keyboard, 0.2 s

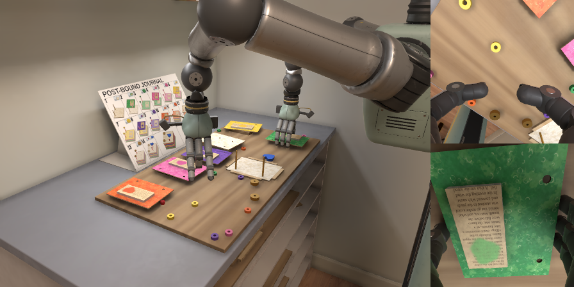R 305 481 1280, 0 100 0, -50 0 -87, 112, tips 0 -67 145, 23 64 147, 0 63 147, -23 63 146. L -45 380 806, -1 100 -1, -15 1 99, 28, tips 0 24 129, 23 -102 129, 0 -22 131, -23 -103 129. Base. Camera 1373, 0 37 93, 100 -1 0

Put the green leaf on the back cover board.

R> x15 L> x1
